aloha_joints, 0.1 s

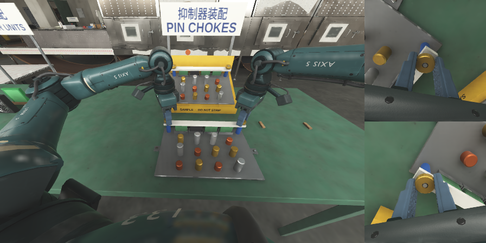R joints 115 11 -116 73 -60 79 168, 522 -39 923, 1 0 -100, -91 41 -1, 26. L joints 89 53 -75 111 -85 103 -168, 420 226 922, 1 -1 -100, 73 69 0, 25. Torso joints 280. Base. Head 23 40. Camera 107 33 1218, 71 30 -64, 39 -92 0
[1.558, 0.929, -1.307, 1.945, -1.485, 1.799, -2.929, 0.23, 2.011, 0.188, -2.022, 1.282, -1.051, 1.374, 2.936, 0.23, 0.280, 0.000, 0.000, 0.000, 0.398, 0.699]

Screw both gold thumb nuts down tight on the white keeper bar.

[1.560, 0.930, -1.308, 1.949, -1.492, 1.797, -2.920, 0.33, 2.011, 0.188, -2.021, 1.283, -1.051, 1.374, 2.937, 0.37, 0.280, 0.000, 0.000, 0.000, 0.397, 0.699]
